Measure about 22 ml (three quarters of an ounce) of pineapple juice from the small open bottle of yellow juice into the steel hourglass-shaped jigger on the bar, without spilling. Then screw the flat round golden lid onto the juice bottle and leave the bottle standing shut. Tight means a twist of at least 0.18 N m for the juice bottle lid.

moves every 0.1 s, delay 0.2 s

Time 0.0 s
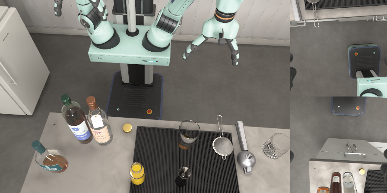C556 R433640442500600500600500492152t500408677i515590678m485590678e411616516 L556661403500600500400500508152t500592677i515409678m485409678e550627484

hold
Rt500504500i500497500m500497500 L498502498499500501500t500496500i500504500m500504500
Rt500507500i500493500m500493500 L494504495497501502500t500493500i500508500m500508500
Rt500510500i500490500m500490500 L488508489494503504500t500490500i500510500m500510500
Rt500510500i500490500m500490500 L480512483490504507500t500490500i500510500m500510500
Rt500509499i500490499m500490499 L475515480487504509500t500491500i500510500m500510500
Rt500507499i500490499m500490499 L472515480485505511500t500493500i500510500m500510500
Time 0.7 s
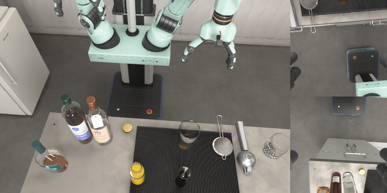C556 R433640442500600500600500492141t500417677i515581679m485581679e411616516 L552664399496600494401496511141t500583677i515419678m485419678e551626486

Rt500506500i500490500m500490500 L471514480484505511500t500494500i500510500m500510500
Rt500506500i500490500m500490500 L469514479483505511500t500494500i500504500m500504500
Rt500507500i500489500m500489500 L469514479482505510500t500493500i500504500m500504500
Rt500508500i500488500m500488500 L469514479481505510500t500499500i500500499m500500499
Rt500508500i500488500m500488500 L469515480481505510500t500498500i500506500m500506500
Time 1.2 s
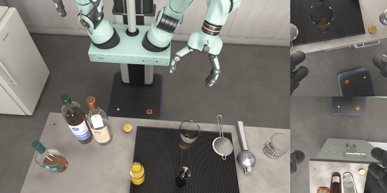C556 R433640442500600500600500492114t500429677i515565678m485565678e411616515 L536672388477593470404483522117t500571677i515432678m485432678e556624495

Rt500508500i500489500m500489500 L470515479481504509500t500502500i500501500m500501500
Rt500508500i500489500m500489500 L469516479481503508500t500498499i500502500m500502500
Rt500509500i500489500m500489500 L469517478481503508500t500497500i500503500m500503500
Rt500509500i500495500m500495500 L469518478482501507500t500488500i500510500m500510500
Rt500509500i500495500m500495500 L470519478482500505500t500498500i500499500m500499500
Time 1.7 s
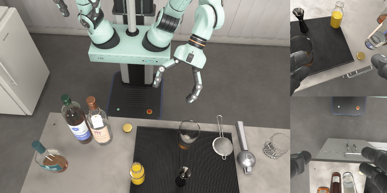C556 R433640442500600500600500492084t500441677i515548678m485548678e411616515 L520679376461574446409479536111t500569677i515435678m485435678e558622502

Rt500510500 L471520478483499504500i500497500m500497500
Rt500502500i500498500m500498500 L476519480486497503500
Rt500509499i500492499m500492499 L480517482488496501500
Rt500502500i500499500m500499500 L482516483489496501500
Rt500503500i500499500m500499500 L481518482489494500500
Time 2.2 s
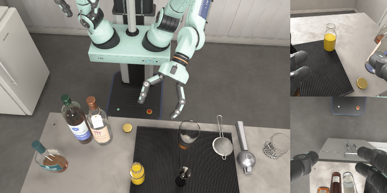C556 R433640442500600500600500492067t500452677i515542678m485542678e411616516 L506689364457554427410483540107t500566677i515436678m485436678e558624497

Rt500501500i500503500m500503500 L481522479490492499500
Rt500501500 L478524477490491499500e494516464
Ri500502500m500502500 L479526475490488498500e483516460
L480527475490486497500
L483527477492486496500
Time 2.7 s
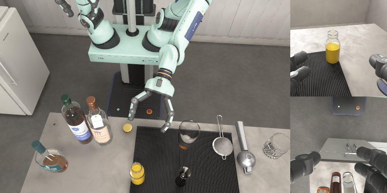C556 R433640442500600500600500492062t500457676i515541678m485541678e411616516 L496699353468540414405490530108t500566677i515436678m485436678e560630483

L486526479494486496500
L489521483496487496500
L492516488498490497500
L496508493499494498500
hold
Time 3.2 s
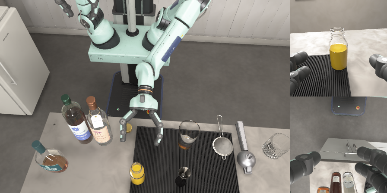C556 R433640442500600500600500492062t500457676i515541678m485541678e411616516 L489712342492532405400499508108t500566677i515436678m485436678e546640463

hold
hold
hold
L500503494t500496500i500503500m500503500
L500507486499500500500t500492500i500506500m500506500
L499514475t500489500i500509500m500509500
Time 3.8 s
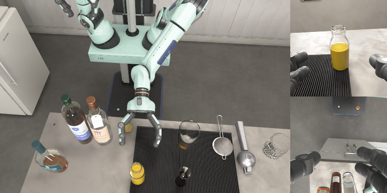C556 R433640442500600500600500492062t500457676i515541678m485541678e411616515 L489713341496531405400500505108t500566677i515436678m485436678e542641460

L498518467t500490500i500511500m500511500
L498517464i500512500m500511500
L498514465t500496500i500512500m500512500
L498510470t500496500i500511500m500512500
L498507476t500494500i500511500m500512500
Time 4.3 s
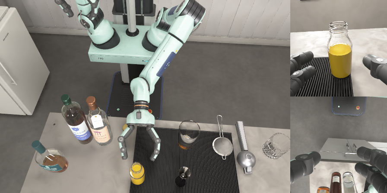C556 R433640442500600500600500492062t500457676i515541678m485541678e411616516 L488720327496531405400500504083t500554677i515448678m485448678e539650451

L499504483t500491500i500512500m500512500
L499502489t500490500i500511500m500511500
Lt500489500i500505500m500505500
Lt500493500i500504500m500501500
Lt500492498i500506498m500507498
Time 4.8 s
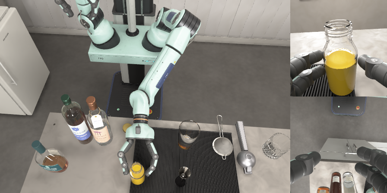C556 R433640442500600500600500492062t500457676i515541678m485541678e411616516 L488723316496531405400500504056t500544677i515465678m485466678e536658445

Lt500483496i500514496m500516496
Lt500476493i500520494m500521494
hold
Lt500475493i500520495m500521495
Lm500521494
hold
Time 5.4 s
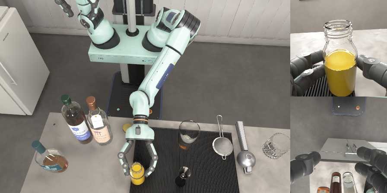C556 R433640442500600500600500492062t500457676i515541678m485541678e411616515 L488723316496531405400500504051t500541677i515467678m485467678e536658445

L500497500500500499500
L500492501500498498500
L502484503500496495500
L504475506501494492500
L510468509502492489500
L516464512503490487500
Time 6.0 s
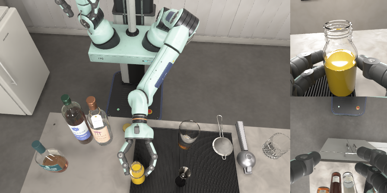C556 R433641442500600500600500492062t500457676i515541678m485541678e411616515 L488721316499531405400504502051t500541676i515468678m485467678e533656446

L524462512504489486500
L529461511506489486500e495483515
L534462507507489486500
L538464503508489487500
L541468501509489487500
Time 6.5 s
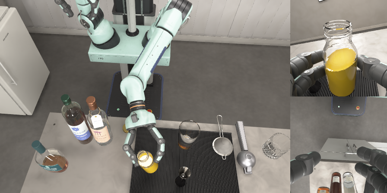C556 R432640442500600500600500492062t500457676i515541678m485541678e411616515 L498703321522535409404526487051t500541677i515468678m485467678e527645454

L542471499509490487500
L543479498509490487500
L544490497509490487500
L541504499510490488500
L539516502510491487500
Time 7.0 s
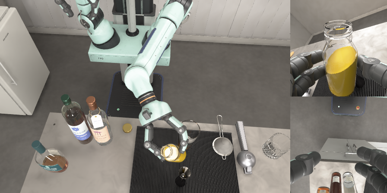C556 R433640442500600500600500492062t500457676i515541678m485541678e411616515 L520688322546540421417550477051t500541677i515468678m485467678e527644455

L533526504509492487500
L525534505509493488500
L515534505508494490500
L507529503507495491500
L502519501505497493500
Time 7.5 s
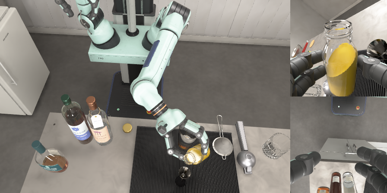C556 R433640442500600500600500492062t500457676i515541678m485541678e411616515 L539698324566540437434571476051t500541677i515468678m485467678e525652449

L498511499503498495500
L498504499
L499501500501500499500
hold
hold
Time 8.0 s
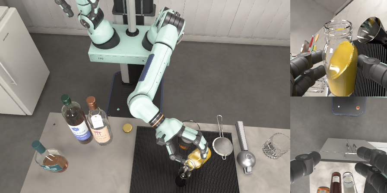C556 R433640442500600500600500492062t500457676i515541678m485541678e411616515 L541708324573538444443580479051t500541677i515468678m485467678e520659444

hold
L499499499501499499500
L499499499503499497500
L498500499506500494500
L499499500508500492500
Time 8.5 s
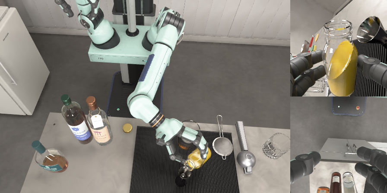C556 R433640442500600500600500492062t500457676i515541678m485541678e411616515 L541708324574538444444580480051t500541677i515468678m485467678e520660443

L499498500508500492500
L500497500508500491500
L500497500508500491500
L500497500508500491500
L500496500508500492500
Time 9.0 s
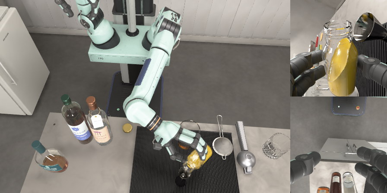C556 R433640442500600500600500492062t500457676i515541678m485541678e411616515 L541707324579535449455589491051t500541677i515468678m485467678e517665441

L500497501507500493500
L501497502505500495500
L501499502504500496500
L501498501502499497500
L500499500501500498500
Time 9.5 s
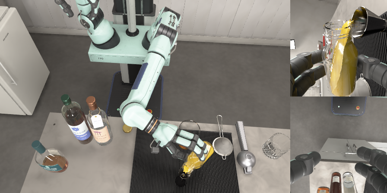C556 R433640442500600500600500492062t500457676i515541678m485541678e411616515 L541706324583531453466594503051t500541677i515468678m485467678e514669439

L500499500
L500499501500500500500
hold
L500499500
hold
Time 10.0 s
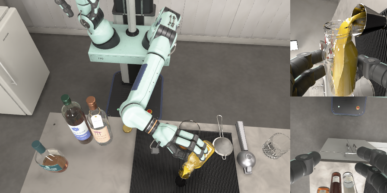C556 R433640442500600500600500492062t500457676i515541678m485541678e411616515 L541706324584530454469595505051t500541677i515468678m485467678e513670438

L499499499
L498499499499500502500
L497499498496500504500
L498498498493500507500
L498499499490500510500
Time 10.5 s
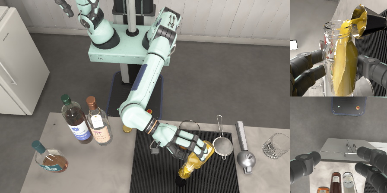C556 R433640442500600500600500492062t500457676i515541678m485541678e411616515 L541706324583531454468595505051t500541677i515468678m485467678e513671438

L499499500488500511500
L499501500488500511500
L500501500490500510500
L501501501492500509500
L502501502494500507500
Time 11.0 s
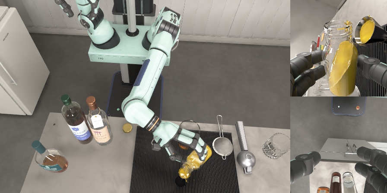C556 R433640442500600500600500492062t500457676i515541678m485541678e411616515 L540706323578535448453587488051t500541677i515468678m485467678e516665441

L502501503496500505500
hold
L500500501
hold
hold
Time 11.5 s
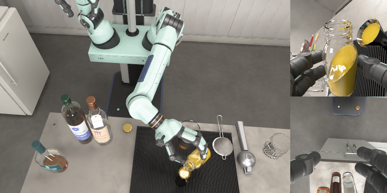C556 R433640442500600500600500492062t500457676i515541678m485541678e411616515 L540707323574538445443580480051t500541677i515468678m485467678e520661443

hold
hold
L500494501499502501500
L501488502498504503500
L499479502497507505500
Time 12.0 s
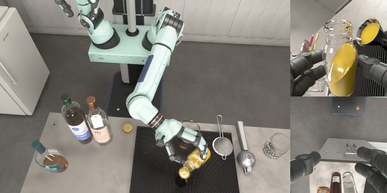C556 R433640442500600500600500492062t500457676i515541678m485541678e411616515 L540708323574538445443580480051t500541677i515468678m485467678e520661443

L494475501496510508500
L487473500496512510500
L483474501496513512500
L478478503496513513500
L476483506495513513500
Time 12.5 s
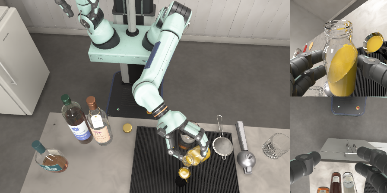C556 R433641442500600500600500492062t500457676i515541678m485541678e411616515 L538698323561542433433572484051t500541677i515468678m485467678e528650451

L472490510495514513500
L470495514496514513500
L468500519496513513500
R500500500 L466505523496513513500
R501504495500503500500 L464511528496513513500
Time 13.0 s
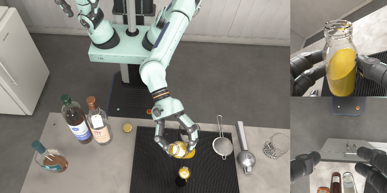C556 R433641442500600500600500492062t500457676i515541678m485541678e411616515 L524691327532547418416553497051t500541677i515468678m485467678e538639462

R505508488500507500500 L463514532496512513500e517489519
R510516478500512500500 L464518534497511512500
R514522469499517500500 L466520534498510511500
R517527463499520500500 L466520535498509510500
R520530460499522500500 L467521537498508509500
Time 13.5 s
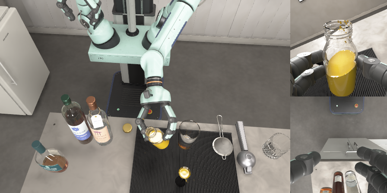C556 R435644437500600500598500483062t500457676i515541678m485541678e414616512 L504697341503544410407533513051t500541676i515468678m485467678e546632473

R523532459499522499500 L468520537498507509500
R525532459499521499500 L468520537498507508500
R525532460498521499500 L468520538498506508500
R525533460498521500500 L468520539499506507500
R526533462499520500500 L468518539499505507500
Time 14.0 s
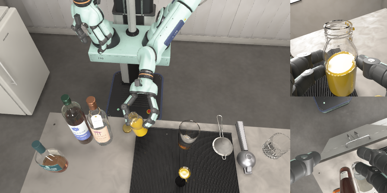C556 R446660417500600500585500448062t500457676i515541678m485541678e426622497 L486707360483539409405519526051t500541676i515468678m485467678e550631476

R526534462499520499500e527526468 L468516539499505506500
R526535463498520499500 L467515540499504506500
R526536464498520499500 L467514540499503505500
R526537465499520499500 L468511539500503505500e486506487
R525539466499521499500 L469508536500503504500e485506488
